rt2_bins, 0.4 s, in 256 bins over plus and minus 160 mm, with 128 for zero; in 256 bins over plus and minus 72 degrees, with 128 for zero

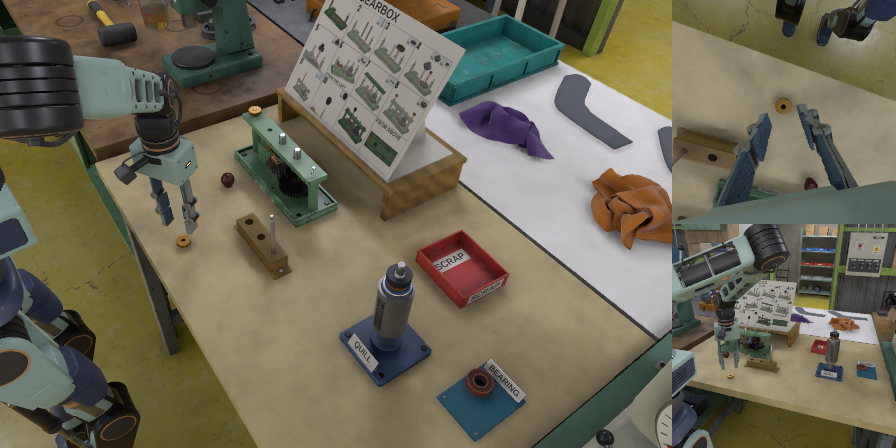R 338 -90 74, 0 0 -100, -48 88 0, 43. Base. Camera 65 -837 826, 48 52 -71, 76 -64 5

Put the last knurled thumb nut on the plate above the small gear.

0 127 127 121 129 128 129 176 128 128 128
